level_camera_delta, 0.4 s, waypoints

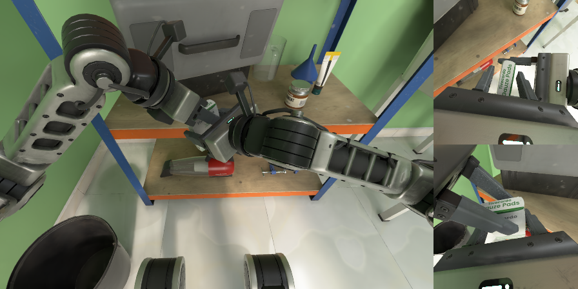R -30 262 307, -60 42 68, 68 -18 71, 71. L -25 230 305, 51 73 47, 67 1 -74, 48. Camera 372, 0 73 68, 100 0 0

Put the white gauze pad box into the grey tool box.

R500500500500500500496 L500501501500500500490
